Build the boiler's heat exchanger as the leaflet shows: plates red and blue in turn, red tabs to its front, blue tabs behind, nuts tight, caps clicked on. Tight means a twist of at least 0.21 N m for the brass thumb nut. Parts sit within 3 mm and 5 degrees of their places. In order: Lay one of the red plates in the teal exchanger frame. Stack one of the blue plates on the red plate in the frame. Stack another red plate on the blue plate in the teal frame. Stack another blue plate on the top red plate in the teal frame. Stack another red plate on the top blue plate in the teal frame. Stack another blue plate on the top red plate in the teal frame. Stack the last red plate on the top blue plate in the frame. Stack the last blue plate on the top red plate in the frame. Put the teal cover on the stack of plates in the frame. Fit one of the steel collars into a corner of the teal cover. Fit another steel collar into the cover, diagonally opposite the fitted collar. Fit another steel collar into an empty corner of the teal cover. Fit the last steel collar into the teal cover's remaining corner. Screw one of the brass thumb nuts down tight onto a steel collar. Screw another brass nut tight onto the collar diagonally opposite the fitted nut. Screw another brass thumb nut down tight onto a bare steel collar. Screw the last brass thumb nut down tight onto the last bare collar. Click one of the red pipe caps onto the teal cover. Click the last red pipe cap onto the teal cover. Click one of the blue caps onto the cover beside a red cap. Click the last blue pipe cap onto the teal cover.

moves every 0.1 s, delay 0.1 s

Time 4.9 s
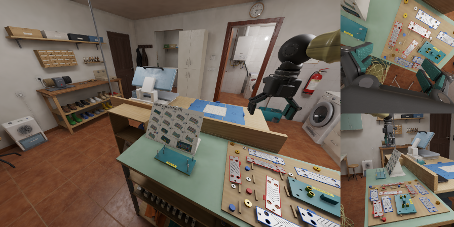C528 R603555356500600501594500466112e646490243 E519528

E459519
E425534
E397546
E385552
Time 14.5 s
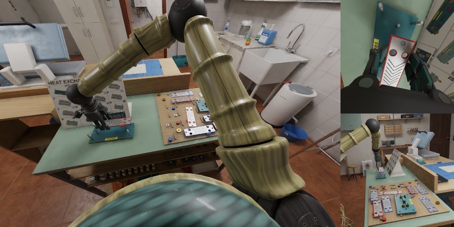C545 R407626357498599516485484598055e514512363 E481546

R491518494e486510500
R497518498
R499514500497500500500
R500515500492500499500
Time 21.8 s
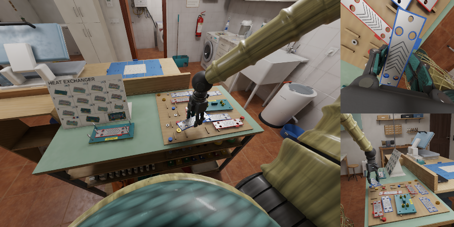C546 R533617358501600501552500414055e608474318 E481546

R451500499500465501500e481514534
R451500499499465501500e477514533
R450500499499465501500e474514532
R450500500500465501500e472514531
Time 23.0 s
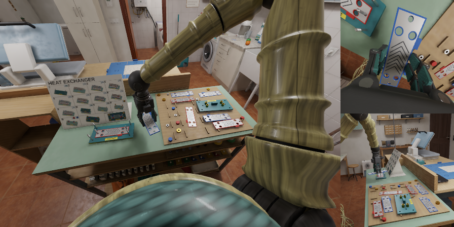C546 R469617357501600500585499553055e568491355 E481546

R450501499500466501500e463521518
R451501499499466500500e463522516
R451500499499465501500e464523515
R451500499500465501500e463522513
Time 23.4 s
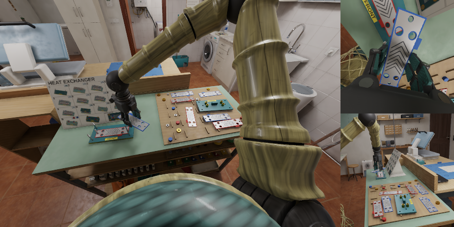C546 R447617357501600500546500589055e552500363 E481546

R452501499500467501500e462522511
R457507499500471501500e465523509
R465513499500476501500e470522508
R479517500500485501500e479518506
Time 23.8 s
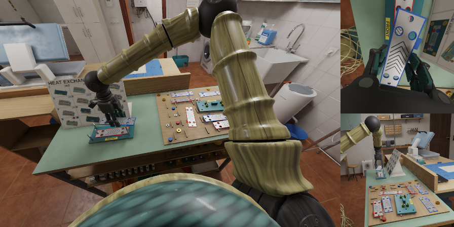C545 R427618357501600499498501600055e536510368 E481546

R490517500501493501500e488512504
R497511500
R500503499500500500500
hold
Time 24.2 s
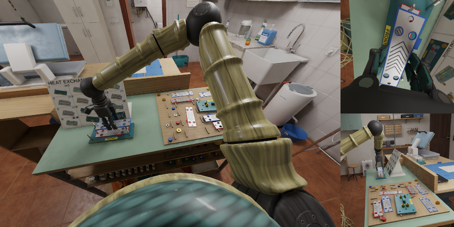C546 R420625357500600500483500599055e529516369 E481546

hold
R491501499
R482504498
R482511497500501500500
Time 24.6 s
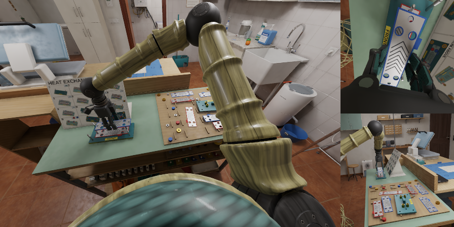C546 R419625357500600500484500599055e527516369 E481546

R487516498e485510501
R494516499e491511503
R498515500e494508502
R499517500e495508502
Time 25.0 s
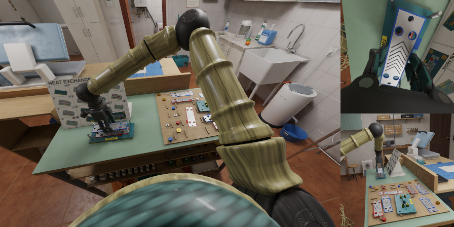C546 R413631356500600500485500599055e521520369 E481546

R500520500e494510503
R500519501e495510503
R500515500e496508502
R500508500e498504501
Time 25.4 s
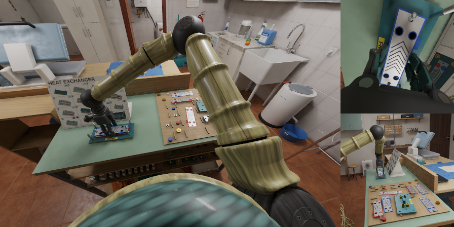C546 R413639356500600500485501599055e518524371 E481546

Re499500500
hold
hold
R500500500500500500500
hold
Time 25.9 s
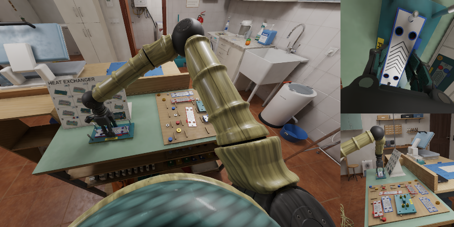C545 R413641356500600499484501599055e518525371 E481546

hold
hold
R500500500500500500510
hold
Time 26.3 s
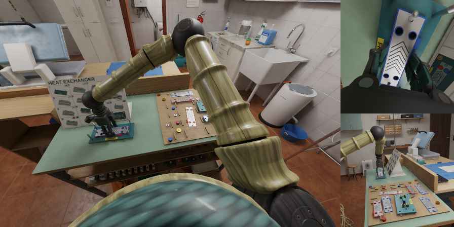C545 R413641356500600499484501599056e518525371 E481546

hold
hold
hold
R500494500501500500500
R500486500
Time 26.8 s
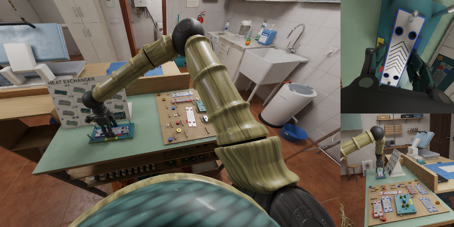C546 R413640356500600499485501599065e518525371 E481546

R503472500501501500500e509485496
R508460501501503500500e517479495
R522459506500509500500e530474495
R539467510500515499500e542475496
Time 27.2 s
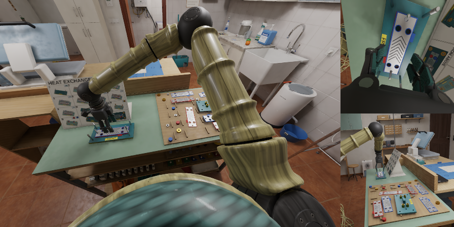C546 R416627357499600501488499599065e523518369 E481546

R551480514500519500500
R557492516499522500500
R559498516499523499500e553487496
R559500516500523499500e553490495
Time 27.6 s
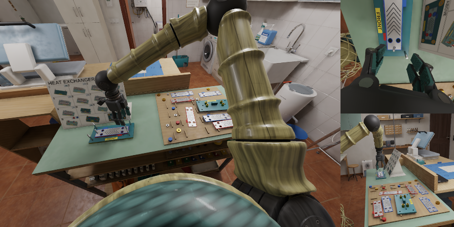C546 R438619363499600500519500598065e543508367 E481546

R559501516500523499500e553491493
R559500516500523499500e553492491
R559500516500524499500e553493489
R559501517500524499503e552495487
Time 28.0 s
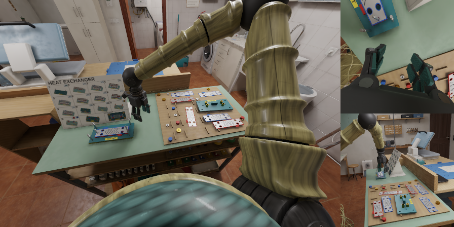C546 R464619370499600500551500586065e567504364 E481546

R559501517500523499503e552497485
R559500516500523500500e552498482
R559500516500523499500e551500481
R559500516500523499500e550503480
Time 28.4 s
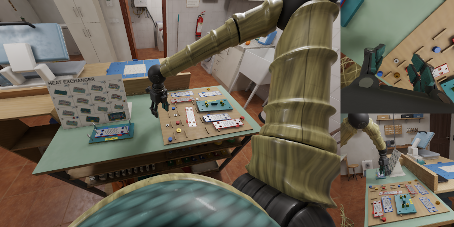C546 R490619377499600500578501563068e591503357 E481546

R559501516500523499500e550505478
R559501516500524499500e548507476
R558501516500523499500e546509475
R557501516500522499500e544510475
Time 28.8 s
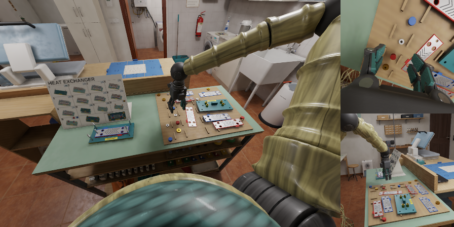C546 R516619385499600500595501532068e614505348 E481546

R551506514500520499500e536511480
R541512512500517499500e527512486
R527516508500511499500
R513517504500505499500
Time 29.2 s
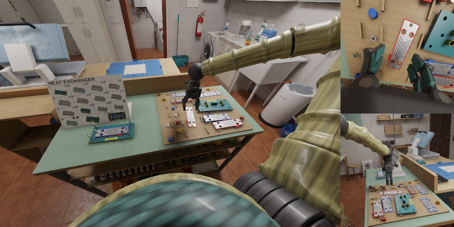C546 R536623390498600500600502504068e631511339 E481546

R504511502500502499500
R501504501
hold
R500500499500500499500
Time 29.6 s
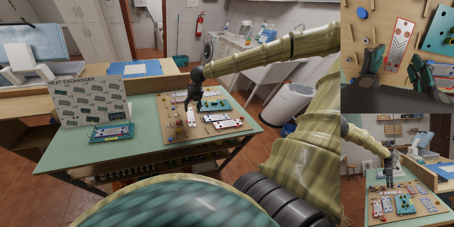C546 R539627391499600500600501502068e632513339 E481546

hold
R499501500
R500505500
R500512500
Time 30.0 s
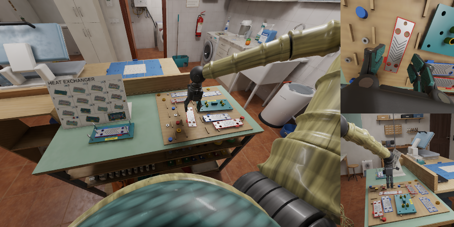C546 R538627391500600500600500502068e632512339 E481546

R499521500e496507509
R498527500e495510512
R499526500e493508512
R499520499e494506509
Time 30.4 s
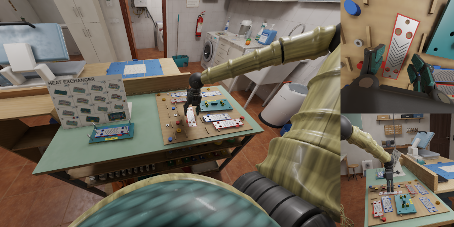C546 R538637391500600500600500502068e629515343 E481546

R499513499e496505506
R500509499e498504504
R500505500e499502502
Re499501501
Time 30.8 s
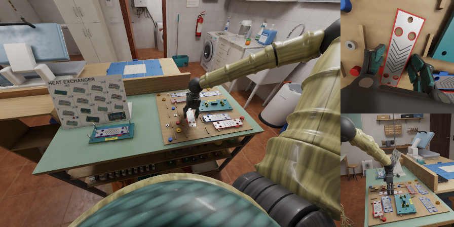C546 R538643391500600500600500502068e627517346 E481546

R500500500500500500490
R500500500500500499478
hold
hold
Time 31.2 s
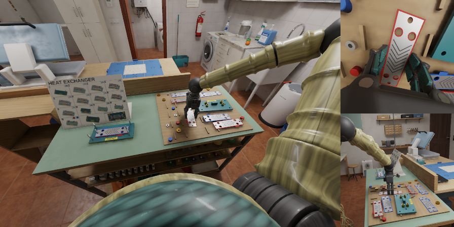C545 R538643391500600500600500502055e627517346 E481546

hold
hold
R500493500
R500483499e504495493
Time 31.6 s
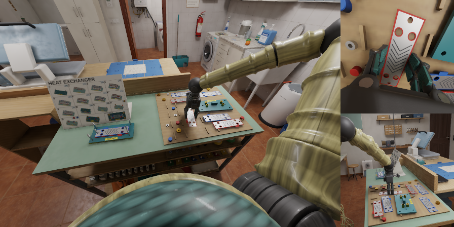C546 R538642391500600500600500502055e627517346 E481546

R498467499e508491487
R494455498500498500500e507487484
R480452495500492500500e496482490
R465459491499486500500e482479501
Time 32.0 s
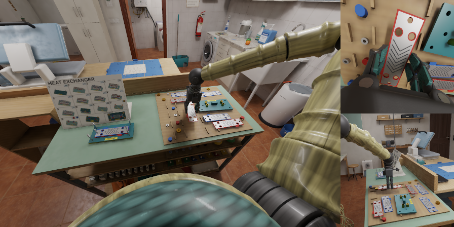C545 R536627391500600501600500504055e630513341 E481546

R451473488499481500500e468480512
R444486486500478500500e459485520
R441495485500477500500e455489524
R440498484500477501500e453492524
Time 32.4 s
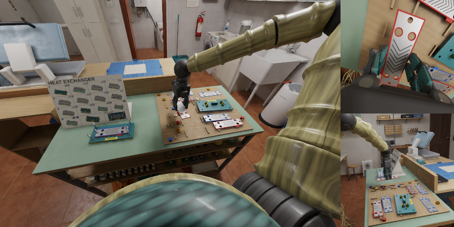C546 R515617385501600500594499533055e617505345 E481546

R440500484499476501500e452495523
R440500484499476501500e451498522
R440500484500476501500e451499520
R440500485500476501500e450501519
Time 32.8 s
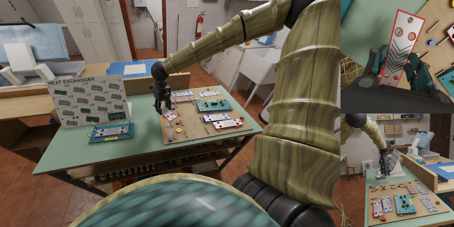C546 R489617378501600500576499565055e595501355 E481546

R440500485500476501500e450503517
R440500485500476501500e449506515
R440500484500477501500e450507513
R440500484499477502500e449509512
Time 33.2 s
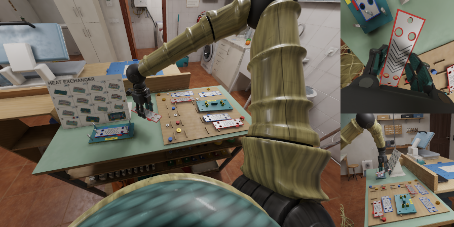C546 R463617371501600500548499588055e572502363 E481546

R440500485499476501500e449510510
R440500485500476501500e448512508
R441500485500477501500e449514506
R443501486500477501500e451515504
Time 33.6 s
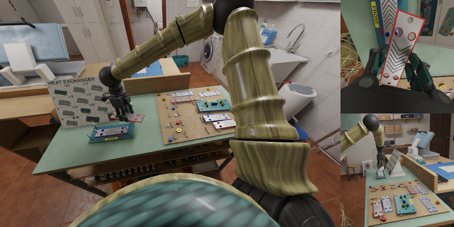C546 R436617364501600500514500599055e548507367 E481546

R450507487500480501500e456516503
R460513490500485501500e463517503
R475516494501491501500e476515503
R489516498501495501500e488511503
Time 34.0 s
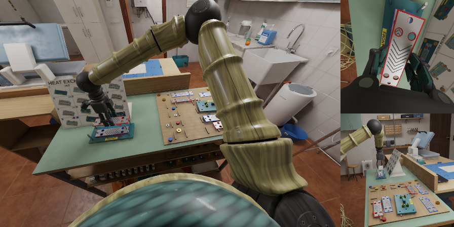C546 R417621359501600499487501599055e528514368 E481546

R497510500e496506502
Re500502501
R500500500
hold
R500500499
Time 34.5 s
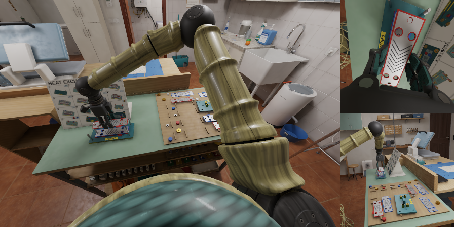C546 R415624359500600500485500599055e525517369 E481546

R496502495
R493505491
R494512492
R497517496
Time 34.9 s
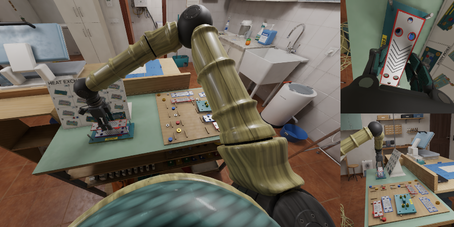C545 R413626356500600500485500599055e522517369 E481546

R499516499
R500513500
R500515500
R500518500e497512505
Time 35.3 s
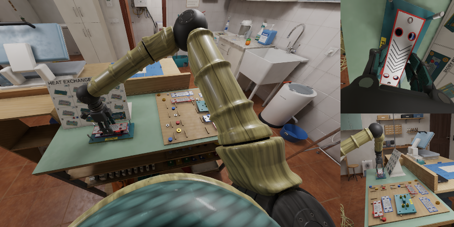C546 R413633356500600500485500599055e519520369 E481546

R500516500e498512505
R500511500e498507502
R500506500e498502500
hold
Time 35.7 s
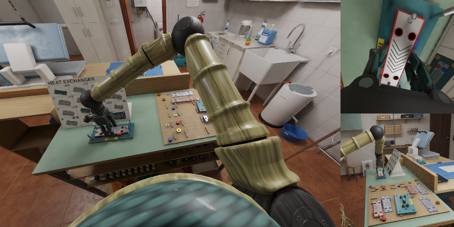C546 R413639356500600500485500599055e518524370 E481546

hold
hold
R500500500500500500500
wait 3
R500500500500500500510
hold
hold
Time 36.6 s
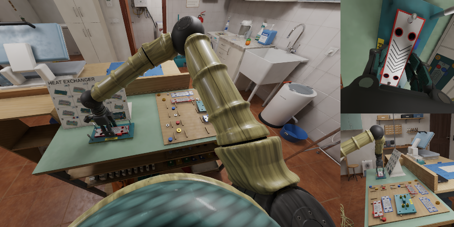C546 R413639356500600500485500599055e518524370 E481546

hold
R500496500
R500488500
R501477501500501500500
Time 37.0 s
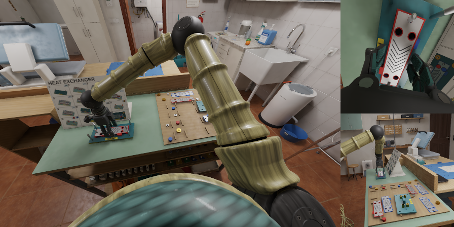C546 R413639356500600500485500599065e518523370 E481546

R505463503500503500500e515483496
R513458510500510500500e524479496
R527468523500521500500e533479497
R538481533499529500500e539482498
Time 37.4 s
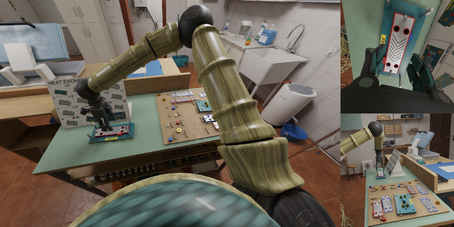C545 R415625358499600500492500600065e525516369 E481546

R543493537499533499500e540486499
R544498538500534499500e537489499
R543500537500534499500e536490498
R544500537500534499500e534490496
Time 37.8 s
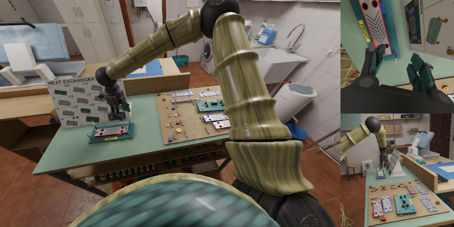C546 R433620374499600500539500592065e542509368 E481546

R544500537500534499500e532491495
R543500537500534500500e531492495
R543499538501534499500e529493495
R544499538501534499500e527494495
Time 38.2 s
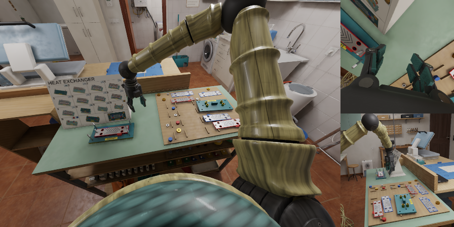C546 R453620390499600499580501560065e557506366 E481546

R543500538500533499500e525495494
R543500538500533499500e522496494
R543500537500534499500e521496494
R543499537501534499503e519496495
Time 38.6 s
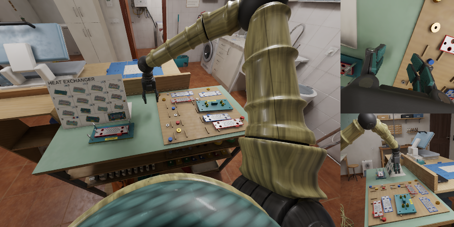C546 R472620408500600499599500512065e569504364 E481546

R544500537501534499500e517498496
R544500538500534499500e515499496
R544500538500534499500e513500497
R543500538501534499500e511500498
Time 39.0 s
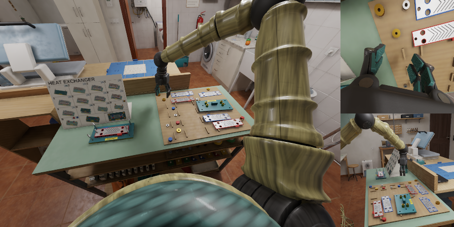C546 R492620424500600499592500460068e577503362 E481546

R543500537501534499500e508501499
R543500537500533499500e507503500
R542500537500533499500e505505501
R539502535501531499500e503506503
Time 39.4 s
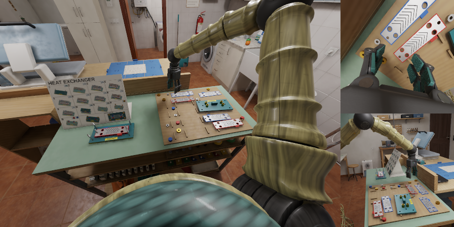C546 R512620441500600499560499420068e581505362 E481546

R533508529501526499500
R524513521501519500500
R513517512501511500500
R505515505500505499500
